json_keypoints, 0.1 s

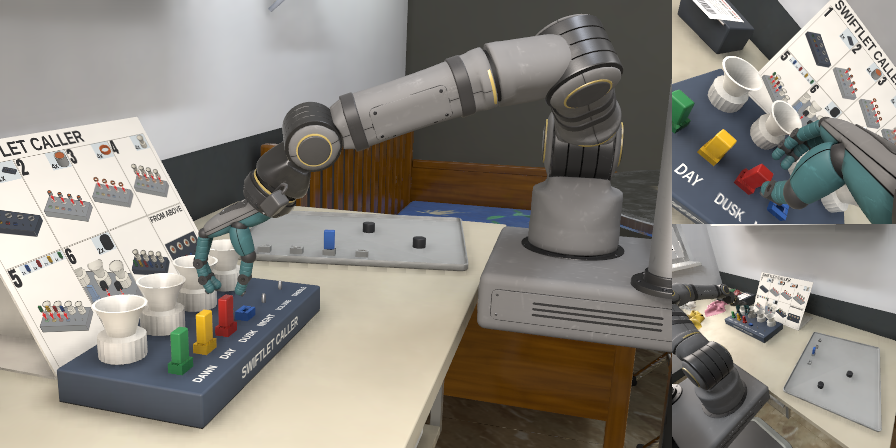R 462 365 101, 1 1 -100, 100 -5 1, 24, tips 12 21 105, 21 58 106, 5 57 105. Base. Camera 68 1139 395, 30 -92 -24, -95 -31 1
{"arm": {"points": [460.6, 363.8, 221.3, 439.4, 365.8, 101.2, 483.7, 363.6, 101.5], "thumb": [12.3, 20.5, 104.6], "index": [20.5, 57.7, 105.6], "middle": [5.0, 57.1, 105.2]}, "base": [0.0, 0.0, 0.000]}

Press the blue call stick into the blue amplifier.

{"arm": {"points": [465.1, 309.8, 246.2, 441.9, 307.1, 126.3, 487.6, 313.9, 126.2], "thumb": [12.4, 19.2, 104.6], "index": [20.5, 59.2, 105.6], "middle": [4.9, 58.1, 105.3]}}
